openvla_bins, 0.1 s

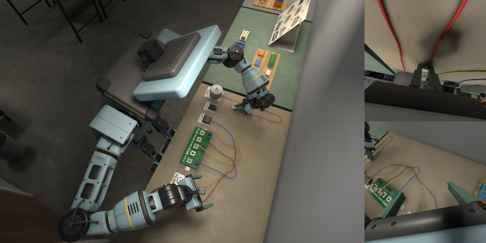R 93 292 833, 65 16 74, 33 82 -47, 110. L 344 -87 1260, -60 14 79, -39 81 -44, 17. Base. Camera 1081, -3 -49 -87

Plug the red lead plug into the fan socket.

128 128 128 128 128 128 255 127 123 121 122 129 129 0 128 128 128
